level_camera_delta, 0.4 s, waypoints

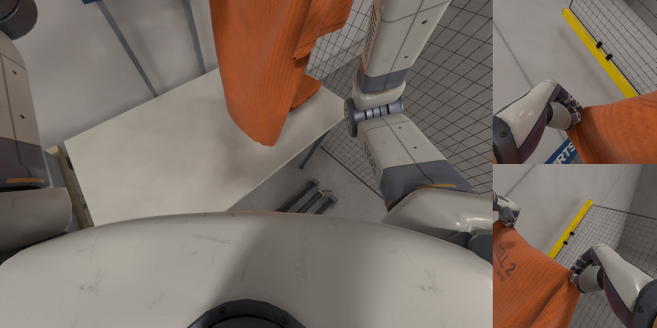R 153 34 444, 10 58 81, 8 -81 57, 0, tips 14 45 121, 18 59 126, 3 58 126, -12 51 122, -28 53 109. L -82 34 734, 18 58 79, -13 81 -57, 0, tips 15 -36 124, 22 -51 126, 2 -50 126, -12 -48 122, -28 -49 109. Base. Head 0 63. Camera 1513, 0 89 45, 100 0 0

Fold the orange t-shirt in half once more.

R498500498500500500500t505525487i502480492m501489495r500501500l500501500 L498499499499500500500t505464482i497522490m503511494r500501499l500500500 B554434499 E500499
